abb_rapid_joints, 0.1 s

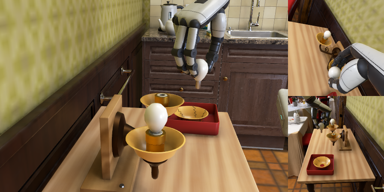R joints -40 -6 116 2 40 -31, 434 376 237, 1 -1 -100, 61 79 0, 35, tips 21 38 176, 34 94 178, 9 94 178, -14 60 80, -31 60 72. Torso joints 456. Camera 332 1119 413, 30 -90 -33, -95 -32 1
MoveAbsJ [-40.2,-6.0,116.0,1.7,39.6,-30.5], vmax, fine, tool0;
g_MoveTo 34.9;
Set_thumb [21.5,37.6,176.3];
Set_index [33.7,93.9,178.2];
Set_middle [9.1,93.7,177.9];
Set_ring [-14.1,60.5,79.5];
Set_little [-31.4,59.8,71.9];
Set_torso [456.4];

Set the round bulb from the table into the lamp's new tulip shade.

MoveAbsJ [-36.3,-2.8,112.0,13.3,46.3,-55.1], vmax, fine, tool0;
g_MoveTo 20.3;
Set_thumb [22.8,59.4,170.4];
Set_index [31.7,81.6,175.2];
Set_middle [8.8,82.2,174.0];
Set_ring [-14.3,60.8,79.3];
Set_little [-30.8,59.8,71.8];
